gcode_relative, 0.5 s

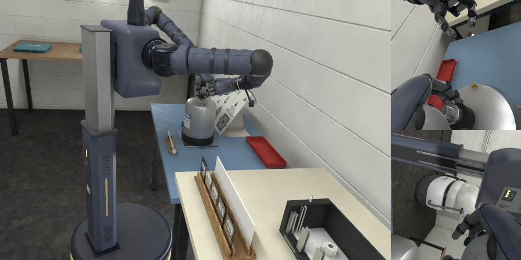R 399 -106 1043, 3 87 -50, -100 4 0, 15, tips 15 25 124, 16 68 125, 6 43 75, -10 40 66, -21 39 59. L 457 39 990, 0 0 -100, -27 96 0, 34, tips 15 -22 124, 24 -70 125, 6 -71 125, -10 -43 56, -22 -41 51. Base. Camera -510 -1206 1502, 55 72 -42, 82 -56 10

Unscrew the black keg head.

T1 G91 G1 X0.0 Y0.0 Z0.0 A0.0 B0.0 C0.0 S15.6
T2 G91 G1 X-0.9 Y0.7 Z-1.0 A0.2 B0.0 C26.7 S18.9
